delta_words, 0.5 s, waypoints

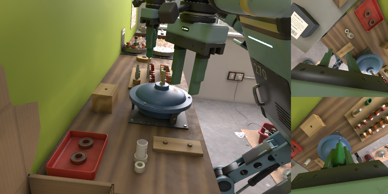R 34 157 809, 0 100 -1, 46 1 89, 27. L 94 153 416, -1 100 1, -53 -1 85, 45. Base. Camera 387, 4 42 91, 100 -9 0

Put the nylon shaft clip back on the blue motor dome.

R left 55 up 12 near 20 ccw 52 tipleft 1 close 27 L left 28 down 48 tipnear 1 cw 48 tipleft 1 B499500500
